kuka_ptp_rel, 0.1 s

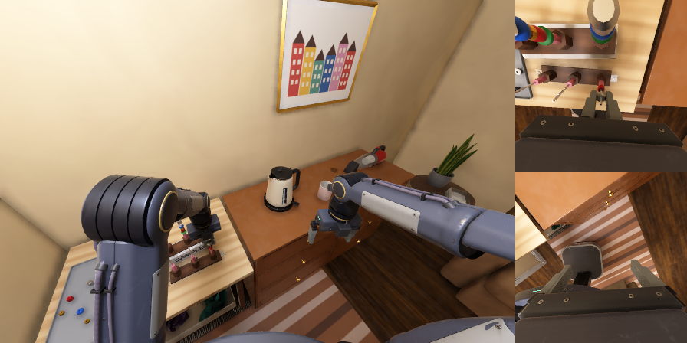R joints 7 4 11 112 -23 67 14, 364 -254 1063, 0 0 -100, 0 -100 0, 110. L joints -38 41 -42 104 9 45 21, 455 170 931, 0 -1 -100, 41 -91 0, 17. Torso joints 533. Base. Camera 60 -5 1568, 80 -4 -60, -5 -100 0

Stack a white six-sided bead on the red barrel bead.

L: PTP_REL {A1 0.29, A2 0.86, A3 0.24, A4 0.19, A5 0.25, A6 -0.86, A7 0.21}
L: GRIP(26.7)
